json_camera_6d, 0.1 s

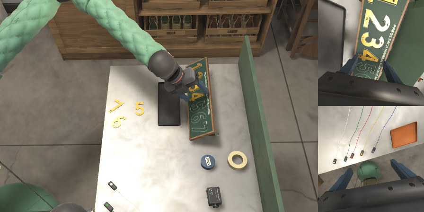R -176 355 843, 3 56 83, -8 83 -56, 110. L 134 -43 1227, 60 45 67, 80 -34 -49, 72. Camera 1071, -3 -56 -83
{"right": {"position": [-0.176, 0.355, 0.843], "rotation": [0.996, 0.052, -0.070, -0.082, 0.827, -0.556], "gripper": 0.110}, "left": {"position": [0.134, -0.043, 1.227], "rotation": [-0.009, -0.826, 0.564, 0.802, -0.343, -0.489], "gripper": 0.072}}

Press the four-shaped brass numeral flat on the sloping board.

{"right": {"position": [-0.175, 0.355, 0.843], "rotation": [0.996, 0.052, -0.070, -0.082, 0.828, -0.555], "gripper": 0.110}, "left": {"position": [0.151, -0.050, 1.218], "rotation": [-0.010, -0.826, 0.563, 0.801, -0.343, -0.490], "gripper": 0.072}}
